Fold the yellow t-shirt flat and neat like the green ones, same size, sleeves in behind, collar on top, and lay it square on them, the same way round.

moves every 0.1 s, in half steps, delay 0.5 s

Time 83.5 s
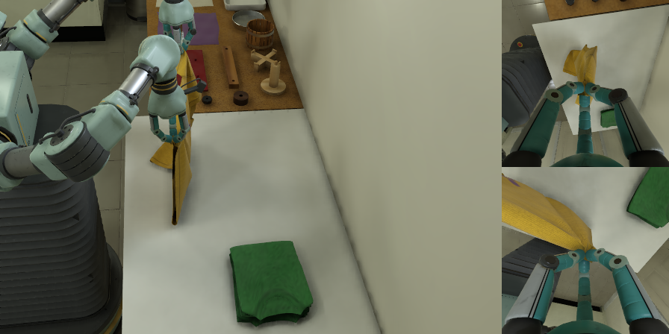C545 R468721498508600501503501400002t500491646i507505646m492502647e430677437 L466708577508600501585492552001t500507647i507495648m492494646e407672616

hold
hold
hold
hold
R521516499502500496500 L520516501502498496500
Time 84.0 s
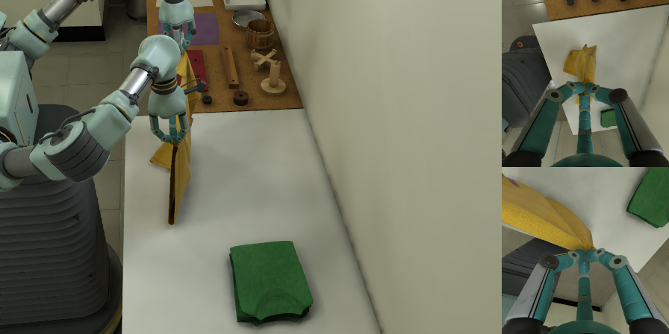C545 R468721498508600501503501400002t500491646i507505646m492502647e430677437 L466708577508600501585492552001t500507647i507495648m492494646e407672616

R545536499502498493500 L543532499500498492500
R565550500502498490500 L561544498502498490500
R568550500500498489500 L564544498500498489500
R566548501502498487500 L562542500502498487500
R562546500501498486500 L559540500501498486500
R562546500502496485500 L559540500502496485500
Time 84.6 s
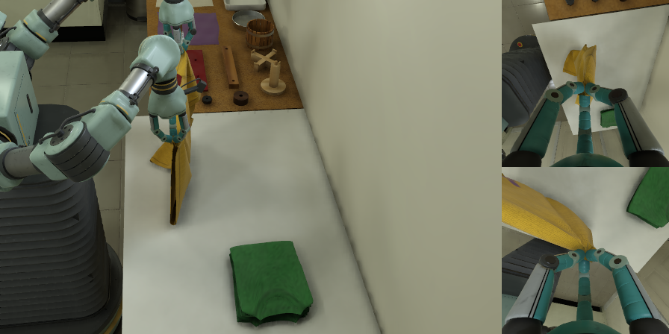C545 R470722498510600501503501400002t500491646i507505646m492502647e432679437 L467710577510600502584491553001t500507647i507495648m492494646e409674616

R562546500502496485500 L559542500502496485500
R564550501502496485500 L561542498502496485500
R565550500502498485500 L562542500501498483500
R564550501501498483500 L561542501501498483500
R559546502501498483500 L555540501501498483500
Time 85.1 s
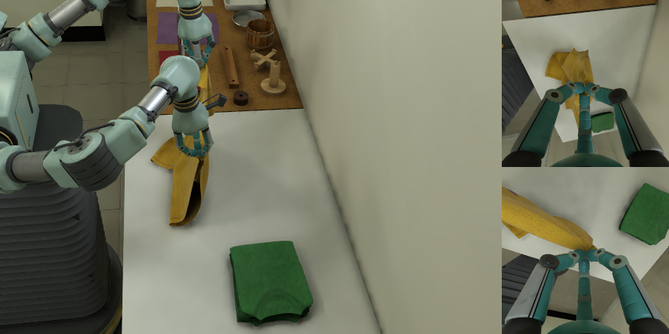C545 R486734499518598503505502400002t500491646i507505646m492502647e437687439 L482720577518598503583483554001t500507647i507495648m492494646e416681613

R538530503 L537526502502498487500
hold
hold
R494496500500500497500
hold
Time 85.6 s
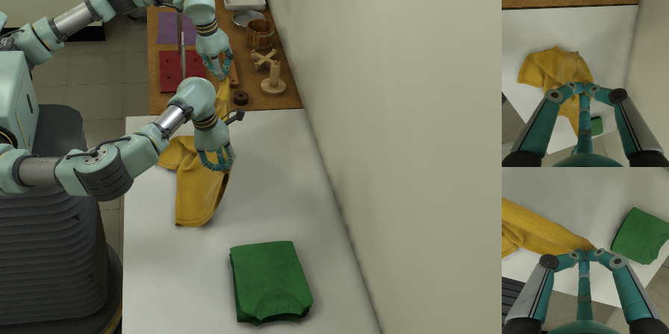C545 R501746499529596504508502400002t500491646i507505646m492502646e441696440 L497730577529596504579473555002t500507647i507495648m492494646e421690610

hold
hold
R499498501
hold
hold
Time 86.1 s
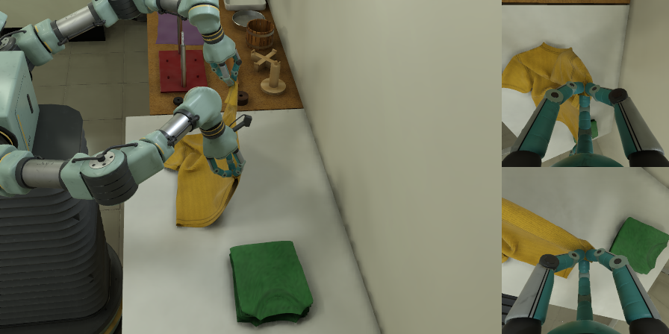C545 R505749499533594505508502400002t500491646i507505646m492502646e442698440 L501733577533594505577470556001t500507647i507495648m492494646e422691610

hold
hold
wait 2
R513510502502498496500 L511510503499498496500
R525524504500498492500 L527522505500498492500
R538536506500498489500 L538532506500498489500
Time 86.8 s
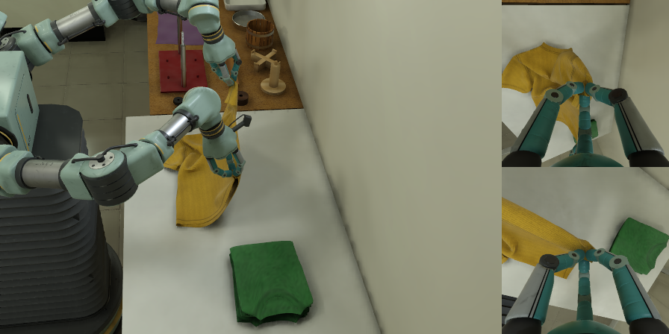C545 R505749499533594505508502400002t500491646i507505646m492502646e442698441 L501733577533594505577470556001t500507647i507495648m492494646e422691610

R539536507500498489500 L541530506500498489500
R538536506500498489500 L539530507499498487500
R535534506502498487500 L538528509501496486500
R535536506501496486500 L535530509501496486500
R535536506501496486500 L535530509501498486500
R537536507501498486500 L535532509501498486500
R535536509501498486500 L536530510501498486500
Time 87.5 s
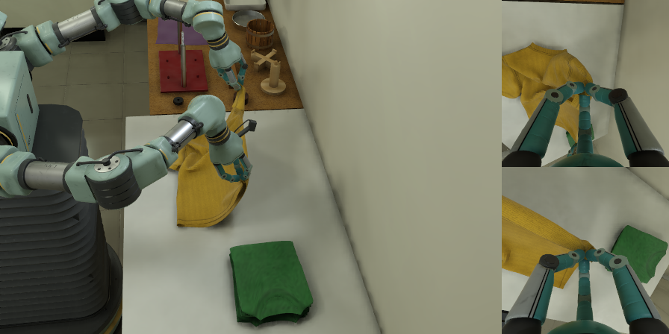C545 R512755500539592506510502401002t500491646i507505646m492502646e444703442 L508738578539592506575465557001t500507647i507495648m492494646e425697609

R534536510501498486500 L536530510501496486500
R534536507501496486500 L535530509501496486500
R532536508501498486500 L534530507501498486500
R531534507501498486500 L531528507499498487500
R518522505 L520518506
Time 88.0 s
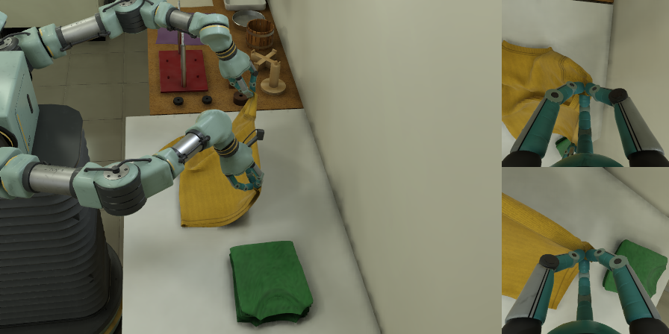C545 R521764502547588507512502401002t500491646i507505646m492502646e447711444 L518746580548588507569457558001t500507647i507495648m492494646e427704608

R507510502 L507508505500498494500
L499498501
hold
hold
hold
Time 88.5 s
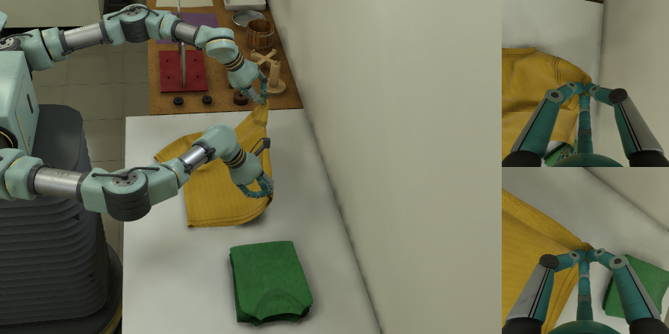C545 R529773504556582509514501401002t500491646i507505646m492502646e448718447 L526753582556583508564451559001t500507647i507495648m492494646e429711607

hold
hold
hold
hold
L496496501500500500500
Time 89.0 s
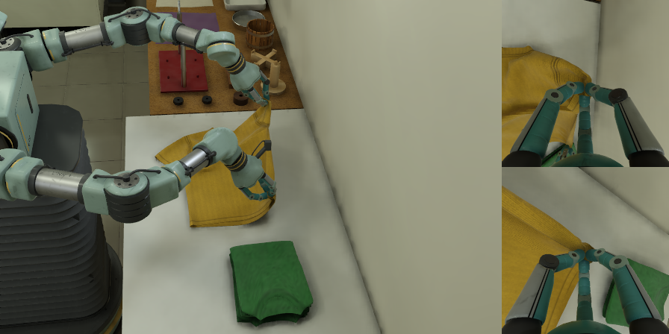C545 R530773504557582509514501401002t500491646i507505646m492502646e448718447 L527754582557582509563450559001t500507647i507495648m492494646e429711607

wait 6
R500498500499500501500 L490500498499500501500
R503502500500500503500 L485502495500500503500e504514496
R506506500498500504500 L479506492498500504500e503512500
R506508500500500506500 L476510489500500506500
R506508500500500506500 L472512488500500506500
R504510499500500506500 L469514487500500506500
R504510499500500506500 L467516484498500507500
R504512499498500507500 L467518484498500507500
R503512500498500507500 L464522482497500508500
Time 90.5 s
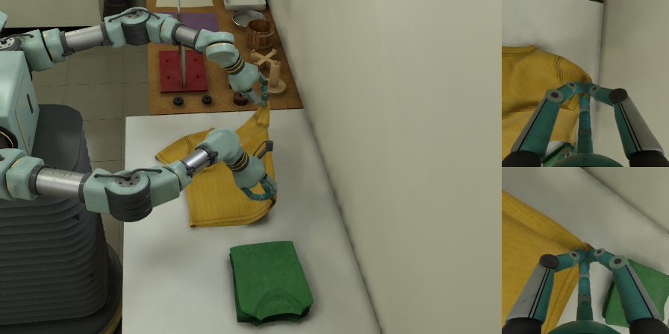C545 R531774504555583508514500401002t500491646i507505646m492502646e449719449 L525755581555583509564451559001t500507647i507495648m492494646e429712608

R500514500498500507500 L462526483498500507500
R497514497498500507500 L460530483498500510500
R494514497500500508500 L460532483498500510500
R494514497500500508500 L460534483498500510500
R492514497500500508500 L460536483500500508500
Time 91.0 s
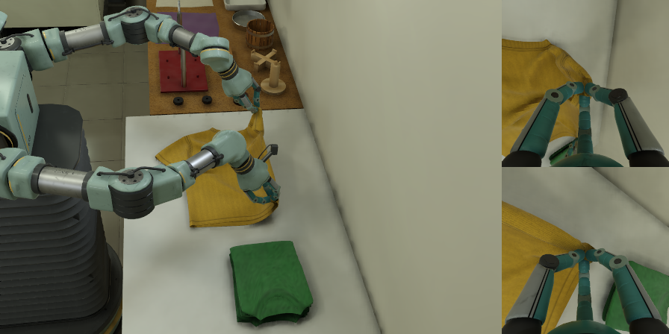C545 R533778503550586508514501401002t500491646i507505646m492502646e450720452 L519759577551586508566455560001t500507647i507495648m492494646e428712610

R490516498497500508500 L460538483500500508500
R489516497497500508500 L460540483497500508500
R487516498498500507500 L460542483497500508500
R486514497500500508500 L461544484498500507500
R483514496498500507500 L462544486500500508500
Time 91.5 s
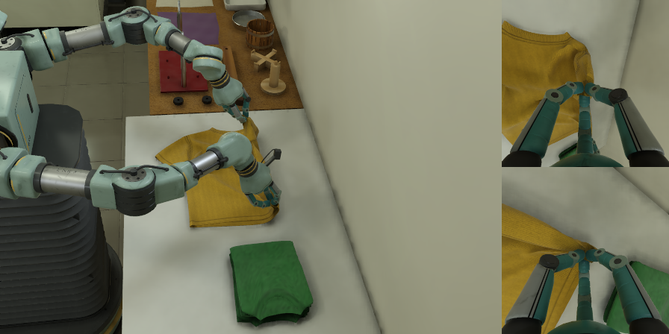C545 R532782503545589507514501401002t500491646i507505646m492502646e450722455 L510766573545589507569460560001t500507647i507495648m492494646e428715613

R482512495498500507500 L462542486500500508500
R482512498500500506500 L467538487498500507500
R483510496500500506500 L469538487500500506500
R485510498500500506500 L474534489498500504500
R485508498 L475530490498500504500
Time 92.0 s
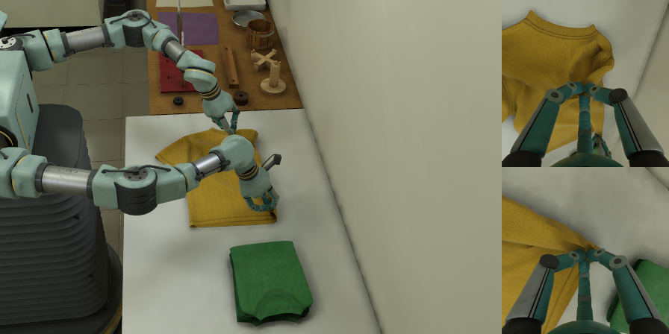C545 R530786502539592506514500401002t500491646i507505646m492502646e451723456 L502777569539592506572465560001t500507647i507495648m492494646e427719615

R487506498500500503500 L483518494
hold
hold
L497496500
hold
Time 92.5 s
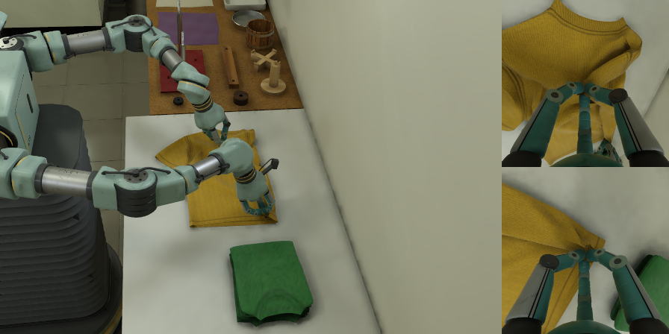C545 R527789501535594505514500401002t500491646i507505646m492502646e451724455 L495786566535594505573469561001t500507647i507495648m492494646e427724616

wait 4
R496496498 L497496503
hold
L497496500
R497496500
hold
hold
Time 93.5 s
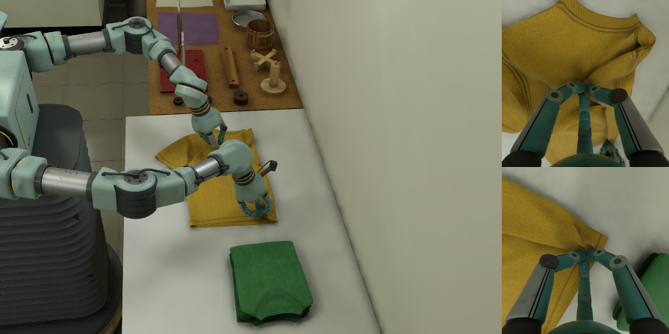C545 R526790501534594505514501401002t500491646i507505646m492502646e451724455 L493788566534594505574470561001t500507647i507495648m492494646e427725616

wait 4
L496496501t500466473m537523461
L496494501500500503500t500477482i468519469m528518474
L493492501500500506500t500505496i496503491m502503494
L493492501500500506500t500528500i522488498m478489500
L492494500498500507500t500530501i527485499m473485501
L490494501498500507500t500527502i527484502m473485503
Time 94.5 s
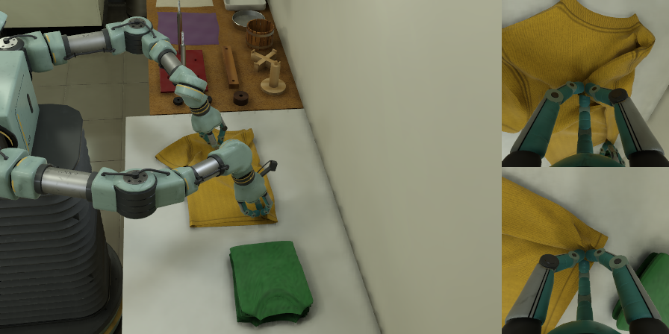C545 R526790501534594505514501401002t500491646i507505646m492502646e450724454 L493787566534594505574470561001t500507647i507495648m492494646e427724616

L490492501498500507500t500510500i513493501m488493501
L490492501500500506500t500502500i503498500m497498500
L493492501500500506500
L494492500
L496486501498500504500
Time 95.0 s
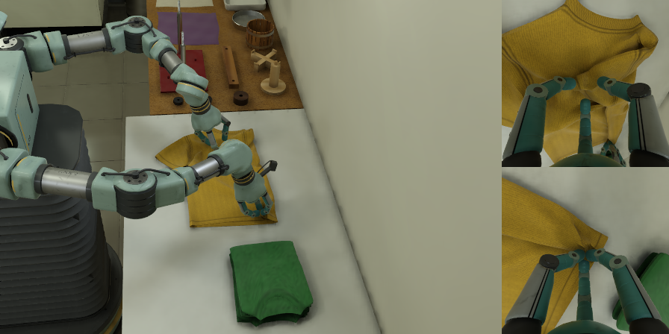C545 R526790501534594505514501401002t500491646i507505646m492502646e450724454 L492787566530595504575474561056t500537647i530483646m469482646e427723616

L496476501498500504500
L497466506500500506500
L498462507498498507500
L501460513500498508500
L504460516498500510500
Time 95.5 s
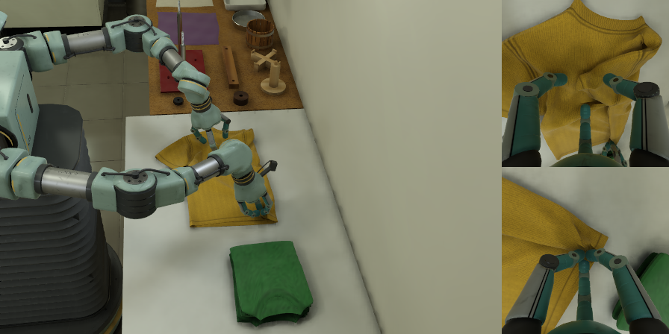C545 R526790501534594505514501401002t500491646i507505646m492502646e450724454 L491785566526597504576477561063t500539647i534480646m466480646e427722615

L508462520498500510500
L509466524498500510500
L513468529500498508500
L516472532500500508500
L518476532500500508500
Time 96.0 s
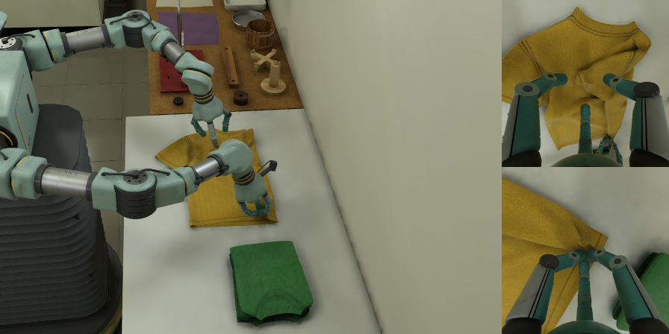C545 R526790501534594505514501401002t500491646i507505646m492502646e450724454 L491777568520598503577482562062t500539647i534480646m466480646e427717614

L518480532498500507500
L517484530498500507500
L513490529
L508492517500500503500
hold
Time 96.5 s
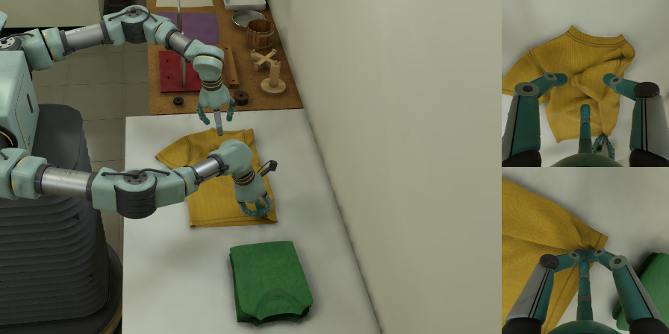C545 R526790501534594505514501401002t500491646i507505646m492502646e450724454 L494771574513599502578489562062t500539647i534480646m466480646e428713612

hold
L496498501
hold
L497502503
L499522501499500501500
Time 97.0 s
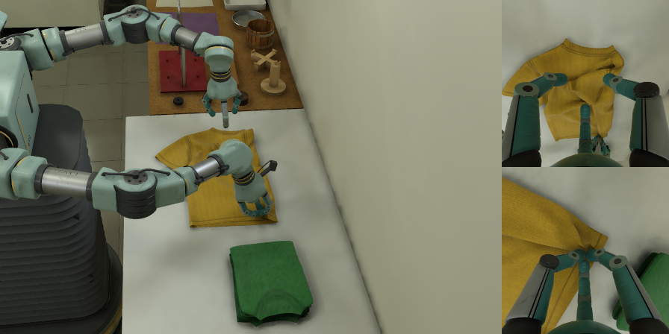C545 R526790501534594505514501401002t500491646i507505646m492502646e450724454 L498769579509600501578492562062t500539647i534480646m466480646e428711610

L503544503500500503500
L504560504500500506500
L505560506500500506500
L504554507498500507500
L504548507498500507500
L504542507500500506500
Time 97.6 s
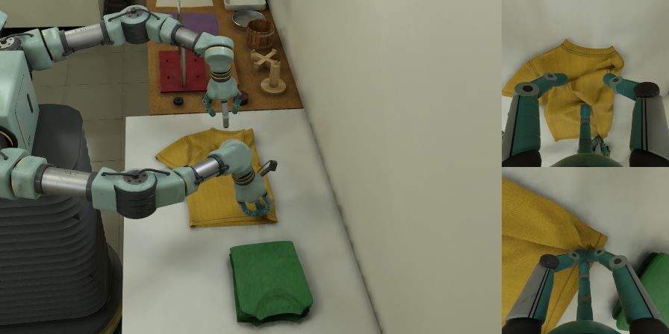C545 R526790501534594505514501401002t500491646i507505646m492502646e450724454 L498772580508600501578493562062t500539647i534480646m466480646e429714610

L504536507500500506500
L503530506
L501526504500500503500
L499522501
L497516500
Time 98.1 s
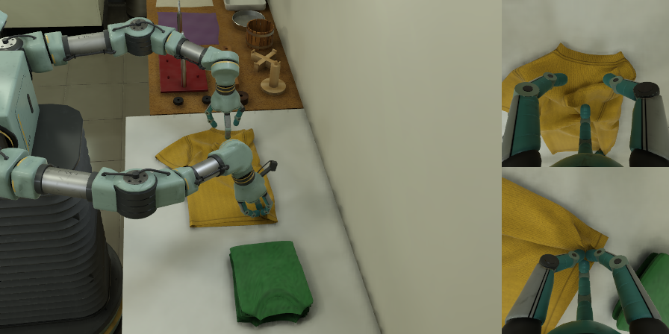C545 R526790501534594505514501401002t500491646i507505646m492502646e450724454 L499785581503600500578498562062t500539647i534480646m466480646e431722605

L496508501
L496504501
hold
Lm501501500
L494500503500498500500
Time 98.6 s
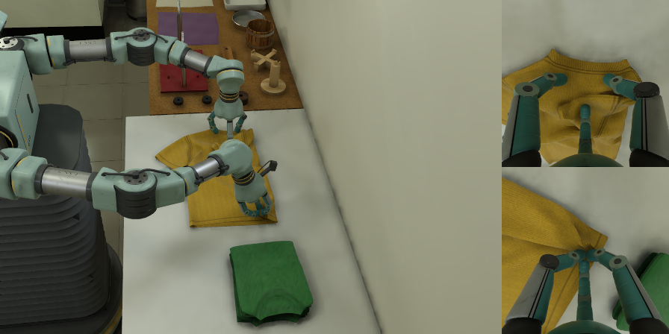C545 R526790501534594505514501401002t500491646i507505646m492502646e450724454 L501792582500600500578500562062t500539647i534480646m466480646e432726601

L494500508m501501501
L492498512
L494498517500498500500
L494500517500496500500
L495500518m502502500
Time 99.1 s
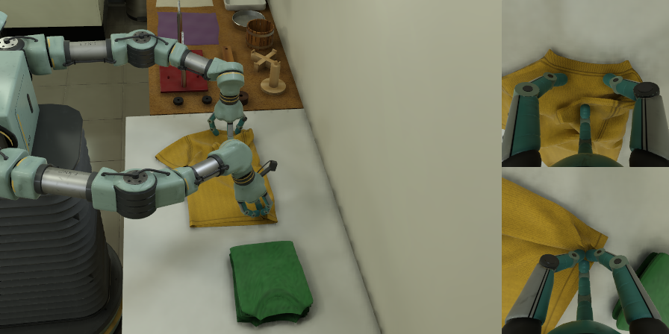C545 R526790501534594505514501401002t500491646i507505646m492502646e450724454 L501793582500600500578500562062t500539647i534480646m466480646e432726601

L495500518500496500500
L494500520
L494500520500496500500
L492500521
L494500520501496499500
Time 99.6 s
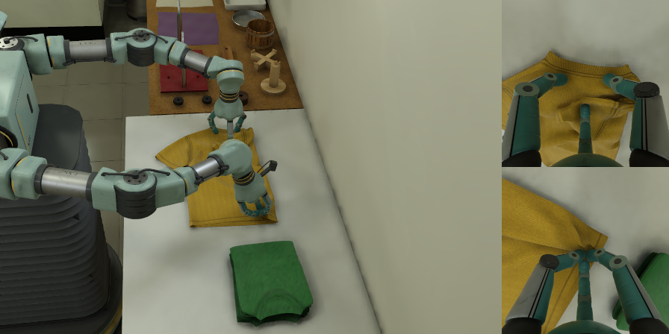C545 R526790501534594505514501401002t500491646i507505646m492502646e450724454 L500793585500600500577500564062t500539647i534480646m466480647e432726603

L494500520
L495498518503496500500m502501499
L495500518
L495500515m503501499
L495500513500498500500
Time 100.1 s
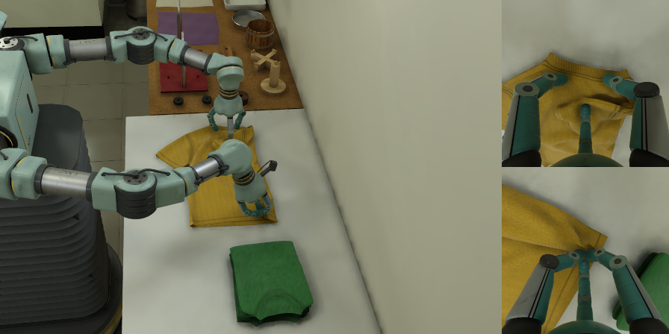C545 R526790501534594505514501401002t500491646i507505646m492502646e450724454 L500793589500600499575500566062t500539647i534480646m466481647e431726606

L494498508
Lm503502500
hold
hold
hold
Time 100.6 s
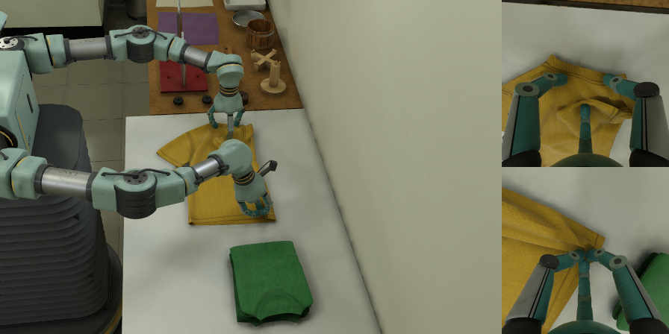C545 R526790501534594505514501401002t500491646i507505646m492502646e450724454 L500793592500600500574500567062t500539647i534480646m466480646e430726607

hold
R496496498499500501500t500532476i463478461m540480460 L496492501t500496500i497502500m505503500
Rt500522484i473484475m530486474 L496486501t500495500i496502500
R493494498498500504500t500499496i497498493m505500493 L496480501t500495500i496502500
R493494498500500506500t500482500i516509500m485511500 L494476500t500495500i496502500m505503500
R492494497498500507500t500479502i520511501m482514501 L494472500t500496500i497502500
R492494497498500507500t500479503i520511503m480514503 L494472500t500497500i497502500
R492494497500500506500t500492501i509505501m491506501 L496474498t500488496i485509495m515509494
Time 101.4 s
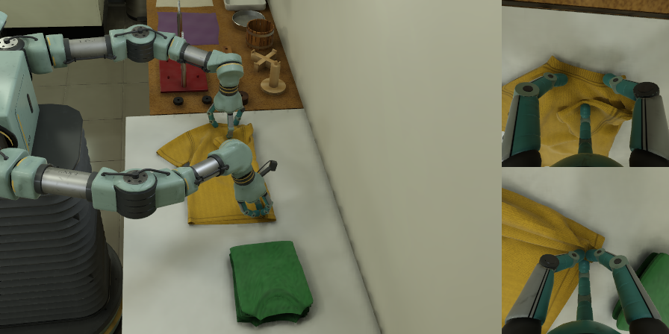C545 R526790501533594505514500401002t500491646i507505646m492502646e451724455 L500792593500600500574500568058t500537647i532481646m468482647e430726608

R493494498500500506500t500499500i502501500m498501500 L494478500t500499500i498501500m501500500
R494494497500500506500t500503500 L494476497500498500500
R493492498 L492476497500496500500
R493486498498498504500 L490472495500496500500
R492478497498498504500 L487470495500496500500
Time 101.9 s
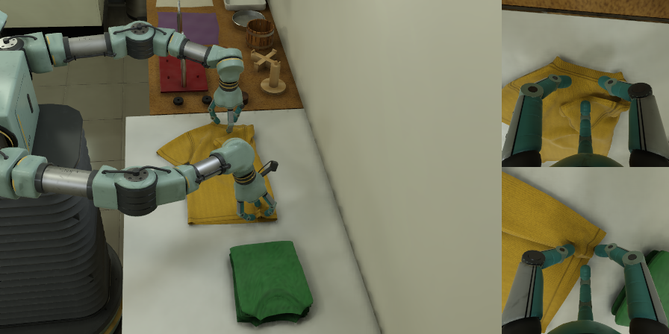C545 R525789500529596504514500401046t500468647i526515646m474515647e451723456 L500788593500600500574500568045t500530646i527484646m474485647e430723608

R492468497498498504500 L486466494500494500500
R489464497500498506500 L482466492500494500500
R486462497500496506500 L478466488500492500500
R483462496498494507500 L475466485500492500500
R479462495498494507500 L471464483500492500500
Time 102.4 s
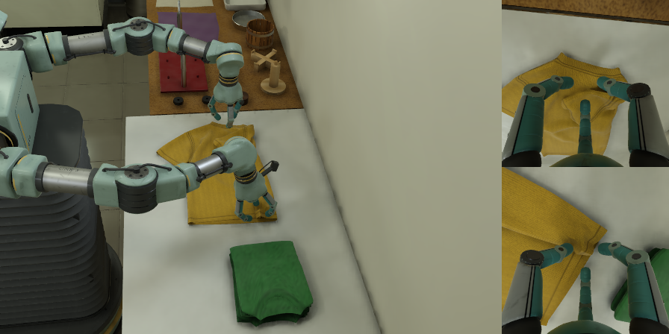C545 R524788500525597504515500401045t500470647i526515646m474515646e451722457 L499783592500600500573500569042t500529646i525485646m475485647e430719609

R473460495498494507500 L465466480500492500500
R471460495498496507500 L461466476500492500500
R465462494497494508500 L457468474500492500500
R461464496497494508500 L452472471500492500500
R455466495497494508500 L447476470500492500500
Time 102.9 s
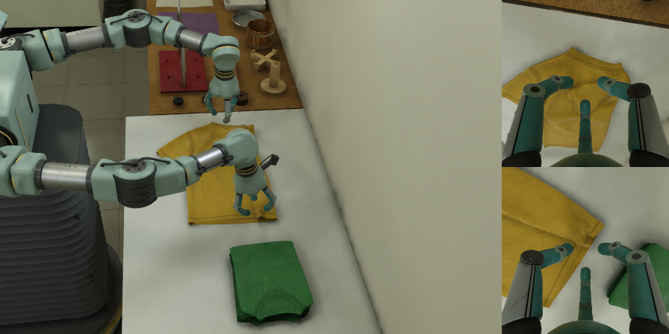C545 R522781499521598504518500402044t500470647i526515646m474515646e450717457 L496775590500600500568500573043t500529646i525485646m475485647e427714613

R451468494497494508500 L443478465499492501500
R447472492498494510500 L441480462499492501500
R442476493498494510500 L437482458499492501500
R441478492500496508500 L434484458500492500500e494506514
R438480495498496507500 L432486456500492500500e494504511
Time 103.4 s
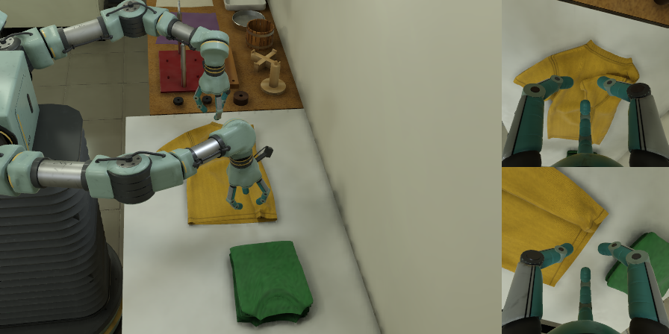C545 R515773498515599503522499403044t500470647i526515646m474515646e449710453 L487769584501600501564499577043t500529646i525485646m475485647e424710619

R437484493498494507500 L431490458500492500500e495508510
R435486494497494508500 L431494458499494501500
R437490493498494510500 L432494459499494501500
R438492495498496507500 L437496461499494501500
R441494495498496507500 L439498461500494503500
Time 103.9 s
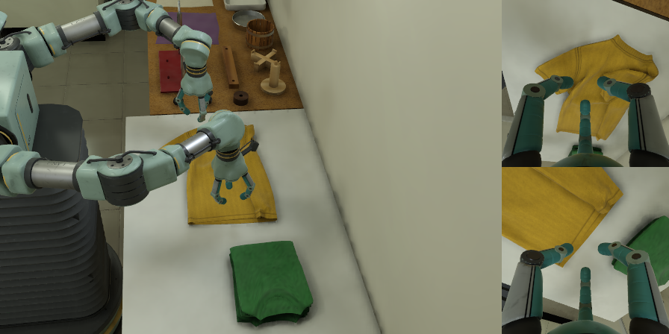C545 R503767496508600502526499404044t500470647i526515646m474515646e446705445 L473765575501600500559499581043t500529646i525485646m475485647e421709624

R446494495500496506500 L443500465501494501500
R453496497500496506500e496504487 L450500470
R469496499e499506493 L467498482500498500500
Re503508500 L483498491
hold
